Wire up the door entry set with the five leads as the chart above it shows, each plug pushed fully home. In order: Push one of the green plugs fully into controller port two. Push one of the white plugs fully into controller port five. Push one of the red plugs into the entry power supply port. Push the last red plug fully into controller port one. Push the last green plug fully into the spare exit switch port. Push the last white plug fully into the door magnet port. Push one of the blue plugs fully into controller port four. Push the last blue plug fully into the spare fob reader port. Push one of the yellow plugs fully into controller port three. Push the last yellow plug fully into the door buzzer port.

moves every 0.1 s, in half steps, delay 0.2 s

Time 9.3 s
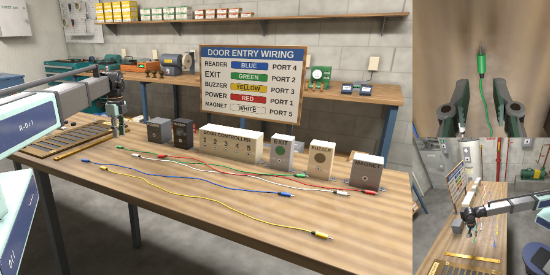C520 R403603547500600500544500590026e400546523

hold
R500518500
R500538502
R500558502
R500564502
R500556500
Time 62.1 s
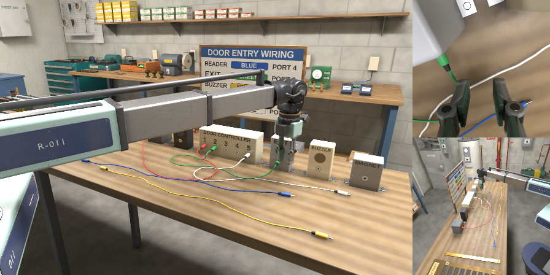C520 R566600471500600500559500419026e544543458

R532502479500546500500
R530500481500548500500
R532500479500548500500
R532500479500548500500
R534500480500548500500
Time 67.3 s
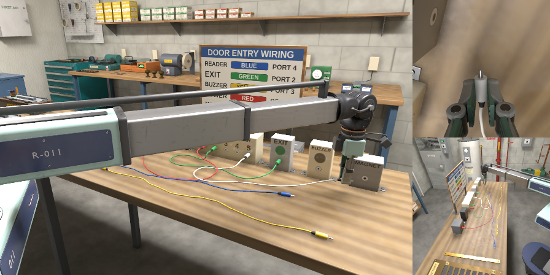C520 R603604448500600500496500400011e580547438

R513486489500452500500
R518488486500450500500
R520492484500450500500
R522498484500450500500
R522502486500452500500
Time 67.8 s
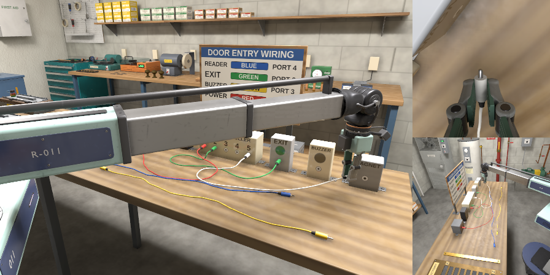C520 R605601446500600500531500405011e583544436

R519506488500452500500
R519508490500452500500
R519512492500452498500
R519514494500452498500
R517518494500450500500
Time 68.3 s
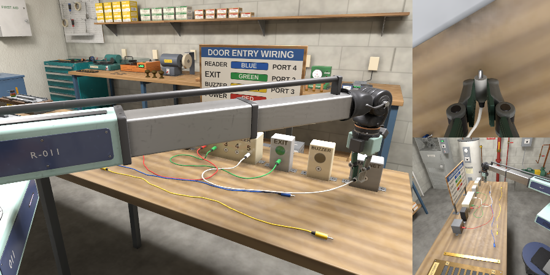C520 R610602443500600500562501422011e587545434

R517520496498452500500
R516524498500462500500
R518528500500474500500
R512520501500486500500
R508512501
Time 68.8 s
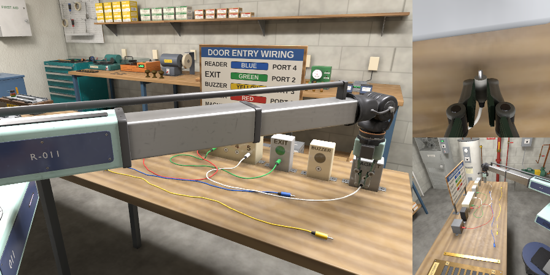C520 R614607442500600500585500447011e590549433

hold
R500500500
hold
hold
R508498517
R518500534
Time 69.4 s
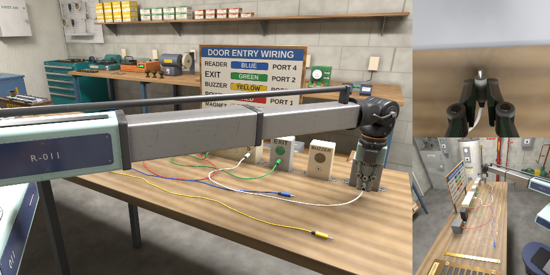C520 R615608442500600500586500450011e591551434

R525500545
R525500545
R520500538
R517500532
R515500528
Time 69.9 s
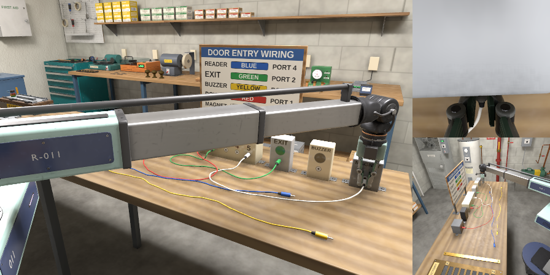C520 R619608450500600500586500450011e596551441

R515500528
R515500526
R514500522
R507500509
R500500498
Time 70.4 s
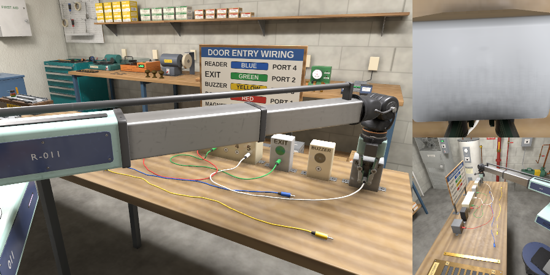C520 R620608453499600498586500450011e598551444

R498500496
hold
hold
R498500500500498500515
hold
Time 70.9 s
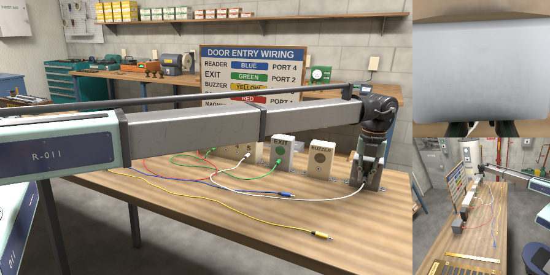C520 R620608453500600500586500450011e597551443

hold
hold
R495488491
R486468478
R475454469500506500500
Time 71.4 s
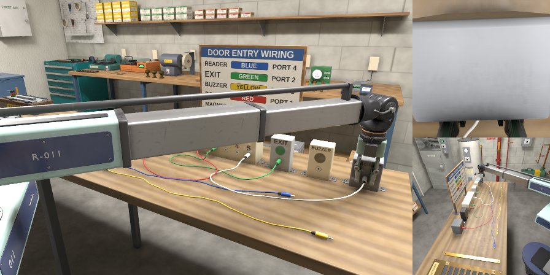C520 R620608452500600500587500450026e597550443

R465456466500516500500
R457470469500528500500
R453484473500538500500
R446494478500544500500
R440498481500548500500
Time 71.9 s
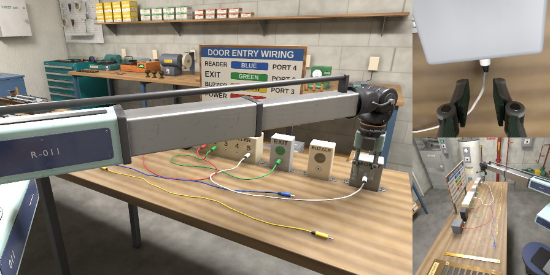C520 R613600446500600500579500439026e590544437

R437500487500548500500
R436500493500546500500
R440500497500546500500
R446502500500546500500
R450502501500548500500
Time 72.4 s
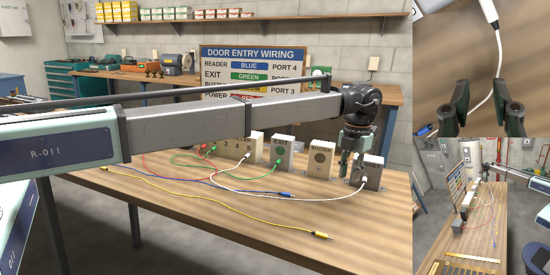C520 R599600443500600500551500414026e577544434

R451500503500548500500
R449500507500550500500
R445500508500550500500
R443500510502550500500
R443500510502548502500
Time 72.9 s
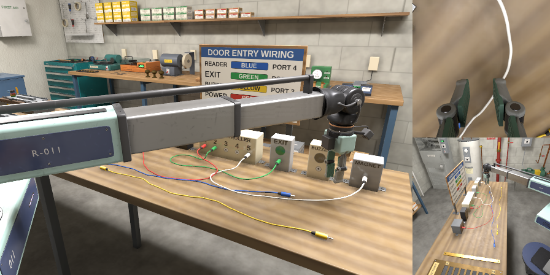C520 R589600444501600500521500402026e566544434

R443500508500548502500
R445502508500548502500
R445504508500548500500
R447504506500550500500
R443506508500542500500
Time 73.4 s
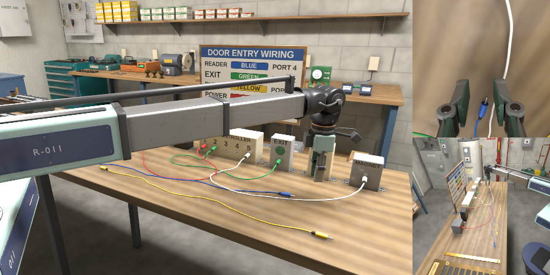C520 R577601446500600500486500401026e555544435

R433508507500530500500
R425510506
R421514503500506500500
R435514503
R462510502
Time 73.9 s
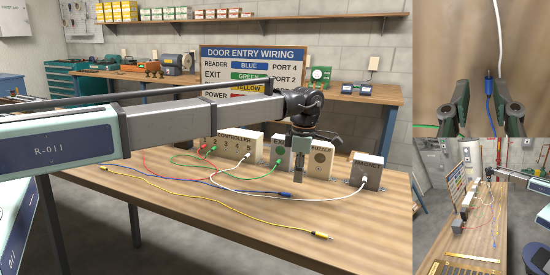C520 R563602447500600500466500406026e541546436

R484504500
hold
hold
hold
R500518500
R498536500
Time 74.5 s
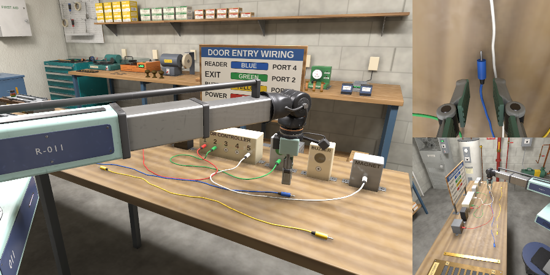C520 R558604447500600500466500406026e536547436

R498552500
R498556500500502500500
R498550500
R500540500
R500522500
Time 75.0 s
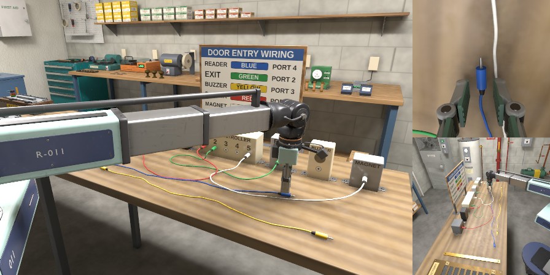C520 R558613447500600500465500406026e536555436

R500510500
hold
R500502500500500500474
hold
hold
hold
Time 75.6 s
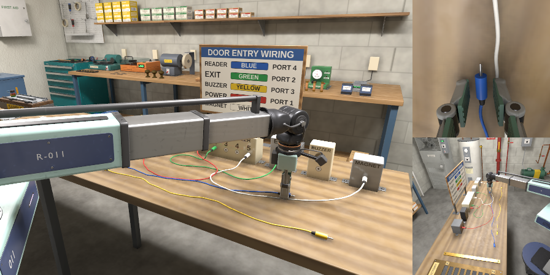C520 R558616447500600500465500406025e536557436

R500502500
hold
R500498500
R500476500500496500500
R500452502500488500500
R493434507500476500500
R486432517500462500500
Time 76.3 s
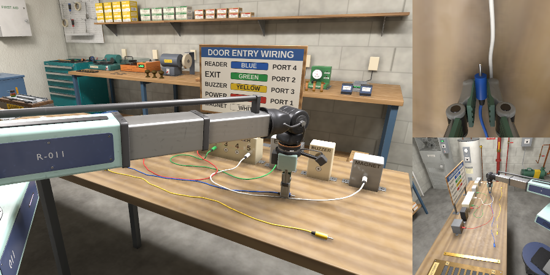C520 R558614447500600500466500406012e536554436

R477444528500454500500
R468458539500452500500
R458476550500450500500
R449488559500450500500
R444494566500450500500
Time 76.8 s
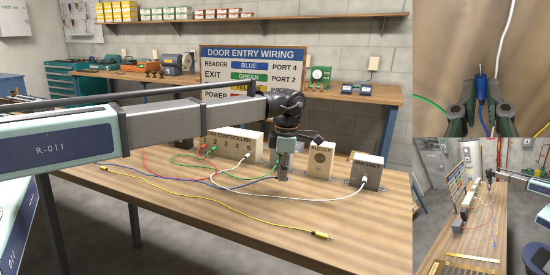C520 R554602452500600500494500400012e531545441

R442498570500450500500
R442500570500450500500
R442500570500450502500
R440500570502452502500
R440500570502452502500
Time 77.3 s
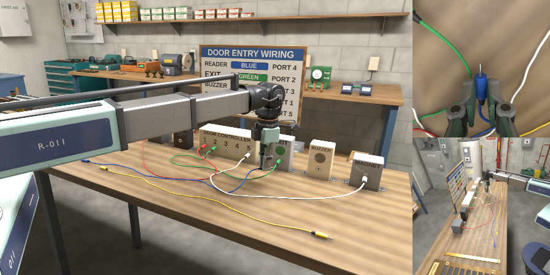C520 R542601466501600500530500405012e520544453

R440500570502450500500
R442500572500450500500
R444502568500450500500
R446504567500452500500
R451512565500452500500
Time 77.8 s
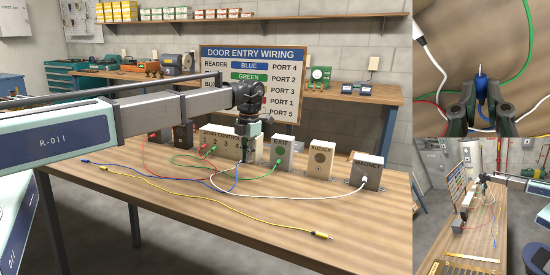C520 R530601481500600500562500422012e510544466

R457518564500454500500
R465530563500462500500
R476536554502472500500
R486530537
hold
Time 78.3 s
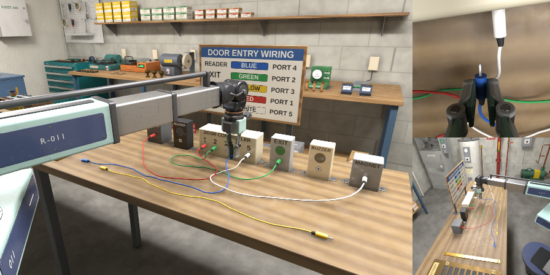C520 R520604494500600500584500446012e502548478

R497504506500498500500
hold
hold
hold
R510498517
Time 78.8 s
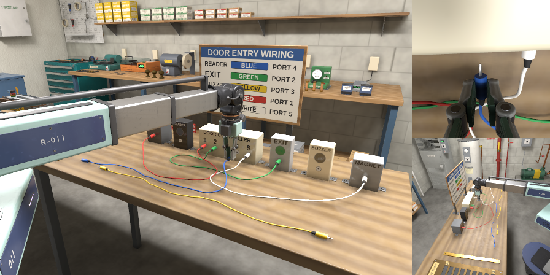C520 R519607498500600500587500450012e502550480

R520498534
R527500545
R525500543
R520500536
R519500532
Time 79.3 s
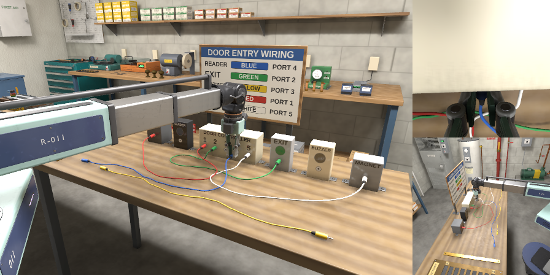C520 R522607504500600500587500450012e505550486

R517500530
R517500530
R515500526
hold
R507500509
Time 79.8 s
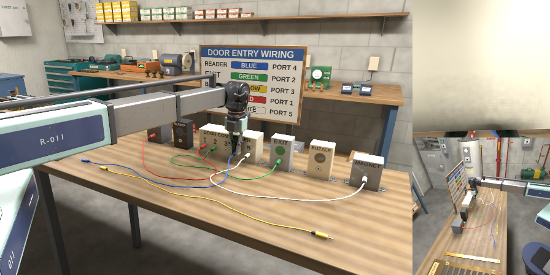C520 R525607508499600498587500450012e508550491

R502502500
R500502498
hold
hold
R498500500500500500514
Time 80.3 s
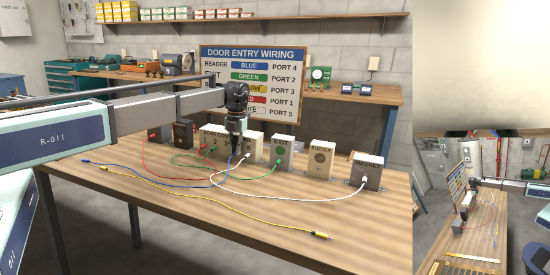C520 R525607508500600500587500450012e508550490

hold
hold
hold
R495488491
R484464480
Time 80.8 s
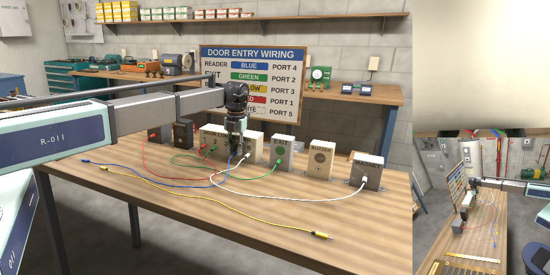C520 R525607508500600500587500450026e507550490

R459452473500492500500
R424456478500482500500
R397474489500470500500
R387488500500464500500
R383496505500458500500
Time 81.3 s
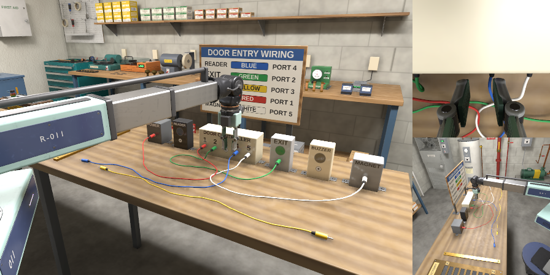C520 R514600504500600500590500457026e497543485

R381500507500456500500
R370500508500452500500
R364500509500452502500
R360502511500450502500
R358502511500450502500
